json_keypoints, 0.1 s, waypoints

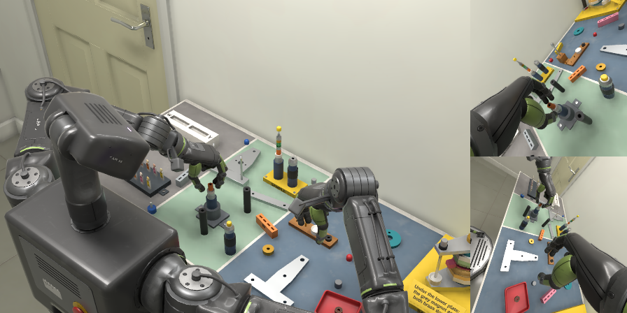R 377 -232 1003, 0 0 -100, 46 89 0, 46, tips 15 17 124, 24 77 125, 7 77 126, -10 40 66, -21 39 60. L 426 100 913, 7 -2 -100, -88 46 -7, 24, tips 15 -27 124, 24 -66 125, 6 -66 125, -10 -40 66, -22 -39 59. Base. Camera -405 -712 1926, 59 51 -62, 63 -77 -3
{"right": {"points": [376.9, -232.6, 1123.4, 361.9, -261.6, 1003.3, 392.0, -203.3, 1003.4], "thumb": [15.0, 16.6, 124.0], "index": [23.7, 77.1, 124.9], "middle": [6.6, 77.3, 125.5], "ring": [-9.8, 40.3, 66.4], "little": [-21.5, 39.0, 59.6]}, "left": {"points": [418.4, 102.6, 1032.9, 407.1, 110.0, 911.7, 445.7, 89.8, 914.7], "thumb": [15.0, -27.3, 124.1], "index": [23.8, -65.9, 125.1], "middle": [6.2, -66.0, 124.9], "ring": [-10.0, -39.9, 65.7], "little": [-21.5, -39.3, 59.3]}, "base": [0.0, 0.0, 0.000]}

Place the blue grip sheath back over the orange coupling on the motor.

{"right": {"points": [376.4, -231.9, 1123.5, 361.7, -261.6, 1003.7, 391.3, -203.1, 1003.4], "thumb": [15.1, 16.7, 124.1], "middle": [6.6, 77.1, 125.5], "ring": [-9.8, 40.3, 66.5], "little": [-21.4, 39.0, 60.1]}, "left": {"points": [424.0, 100.7, 1055.6, 408.7, 109.5, 934.9, 447.2, 89.4, 936.4], "index": [23.5, -66.7, 125.1], "middle": [6.3, -66.0, 124.9], "ring": [-10.0, -39.7, 66.1], "little": [-21.3, -39.3, 59.3]}, "base": [0.4, -0.5, 0.000]}
